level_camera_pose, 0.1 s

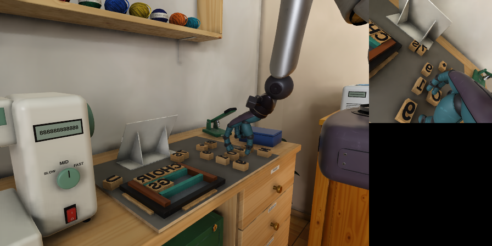R 176 237 715, 0 100 0, -71 0 71, 49, tips 15 15 124, 24 79 125, 6 79 126, -10 41 66, -21 39 59. Base. Camera 1062, 0 20 98, 100 1 0
R544559429500600500429500571049t500500500i500500500m500500500r500500500l500500500 B500500500

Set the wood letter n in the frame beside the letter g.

R558559439501600500429500571050i500501500
